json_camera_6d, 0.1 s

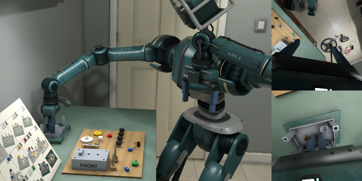R -387 176 1516, -3 95 30, -6 30 -95, 12. L 209 42 1088, -3 95 30, 60 26 -76, 110. Base. Camera 671, 3 -95 -30
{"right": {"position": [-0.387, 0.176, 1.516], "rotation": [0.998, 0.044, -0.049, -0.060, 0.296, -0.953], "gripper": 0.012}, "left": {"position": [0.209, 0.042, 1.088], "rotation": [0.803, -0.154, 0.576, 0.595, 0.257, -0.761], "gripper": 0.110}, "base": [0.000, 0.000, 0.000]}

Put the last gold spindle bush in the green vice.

{"right": {"position": [-0.387, 0.178, 1.517], "rotation": [0.998, 0.044, -0.048, -0.059, 0.297, -0.953], "gripper": 0.023}, "left": {"position": [0.208, 0.042, 1.088], "rotation": [0.803, -0.154, 0.576, 0.595, 0.257, -0.762], "gripper": 0.110}, "base": [0.000, 0.000, 0.000]}
